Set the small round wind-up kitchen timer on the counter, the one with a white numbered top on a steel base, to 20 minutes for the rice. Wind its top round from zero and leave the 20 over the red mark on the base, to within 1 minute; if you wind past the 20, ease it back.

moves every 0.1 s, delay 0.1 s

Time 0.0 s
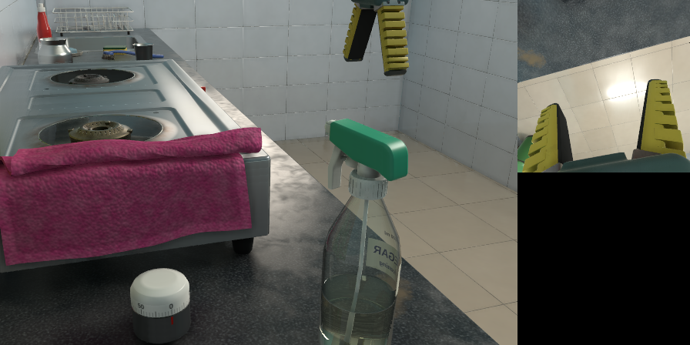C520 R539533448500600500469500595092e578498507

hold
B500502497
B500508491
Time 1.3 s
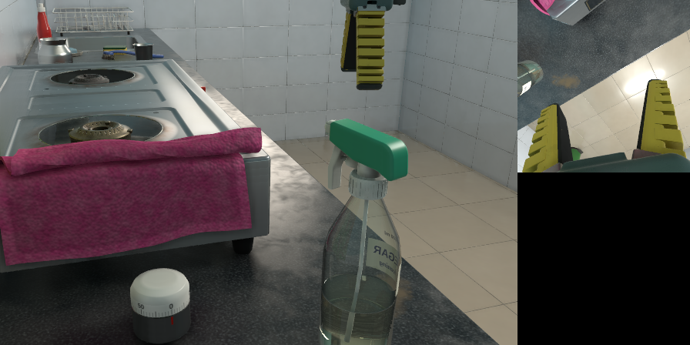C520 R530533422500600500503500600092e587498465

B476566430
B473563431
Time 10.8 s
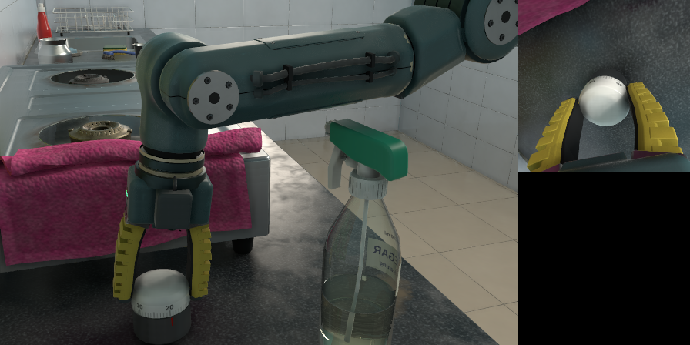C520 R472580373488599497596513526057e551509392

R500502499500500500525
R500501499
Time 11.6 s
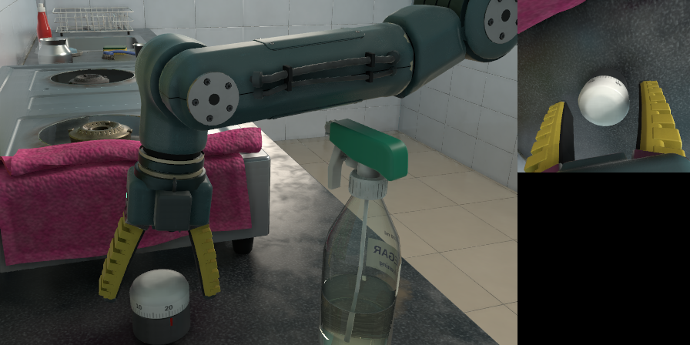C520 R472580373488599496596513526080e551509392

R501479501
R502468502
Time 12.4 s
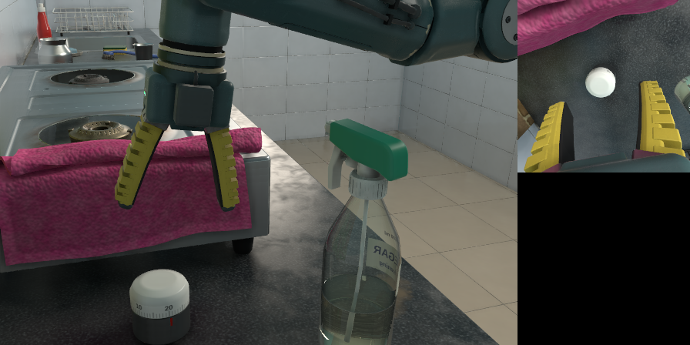C520 R478554379487599496596513526080e557510396

hold
hold
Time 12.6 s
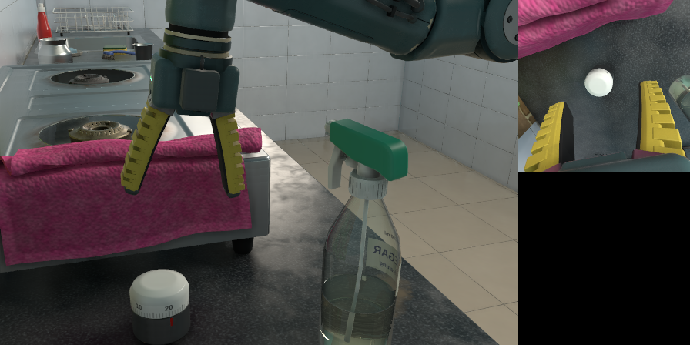C520 R479553379487599496596513526080e558510397

hold
hold
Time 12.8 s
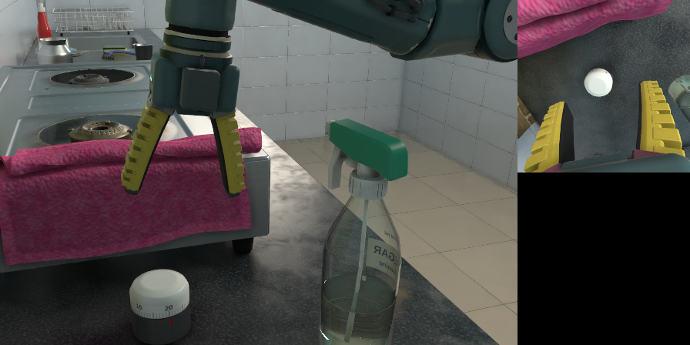C520 R479553379488599496596513526080e558509397

hold
hold
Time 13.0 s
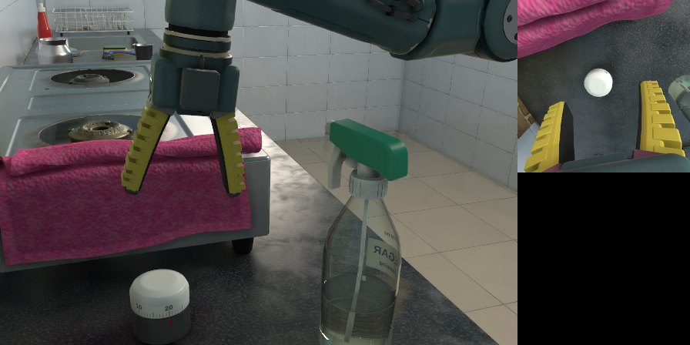C520 R479553379488599497596513526080e558509397

hold
hold
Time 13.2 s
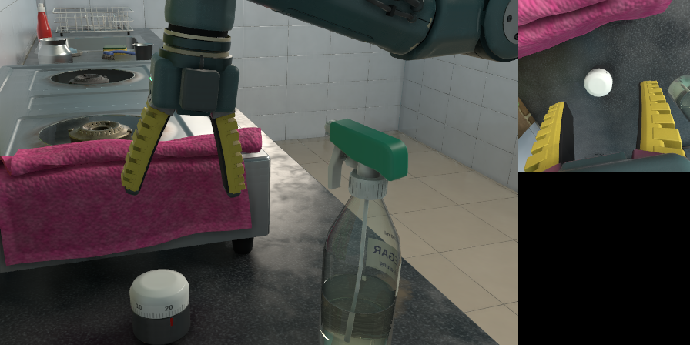C520 R479553379488599497596513526080e558509397

hold
hold
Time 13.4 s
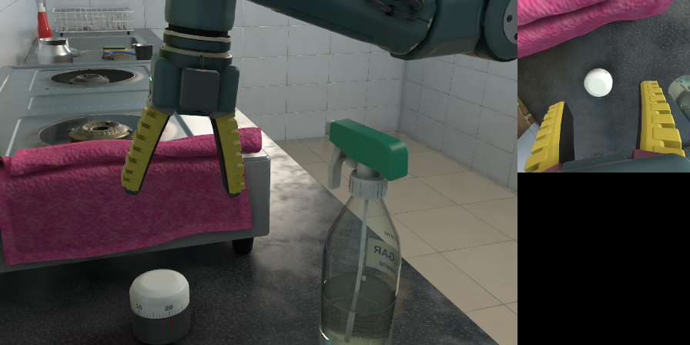C520 R479553379488599497596513526080e558509397

hold
hold
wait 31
done
